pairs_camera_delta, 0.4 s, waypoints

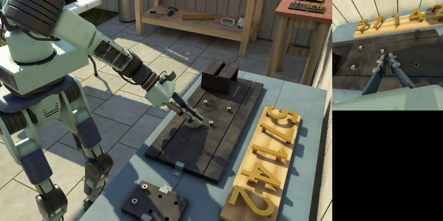R 98 29 965, 76 62 20, -26 57 -78, 12. Base. Camera 633, 0 -80 -60

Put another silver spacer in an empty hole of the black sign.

position x=+0 y=+1 z=+0 rotation rx=+0.5 ry=+0.0 rz=+0.0 grip=+19 | base forward=+0 left=+0 turn_left=+0.0
